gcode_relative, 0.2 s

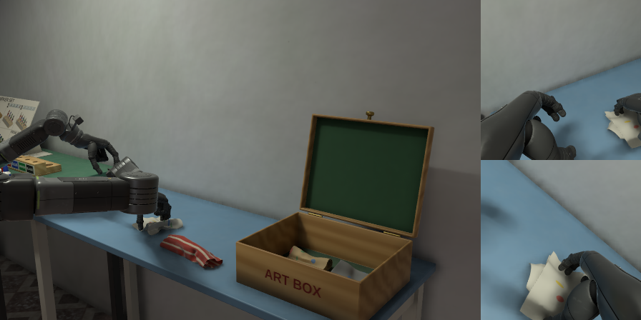R 629 -68 17, -1 0 -100, 100 -2 -1, 80, tips 15 -1 124, 23 94 125, 6 94 125, -10 40 66, -22 39 60. L 610 128 172, 8 -41 -91, -100 0 -9, 49, tips 15 -15 125, 24 -79 126, 6 -79 126, -10 -40 66, -21 -39 59. Base. Camera -374 -1277 615, 74 62 -25, 64 -77 -1

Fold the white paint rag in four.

T1 G91 G1 X-3.6 Y8.4 Z0.2 A0.1 B0.2 C4.9 S79.3
T2 G91 G1 X0.0 Y0.0 Z0.0 A0.0 B0.0 C0.0 S49.0
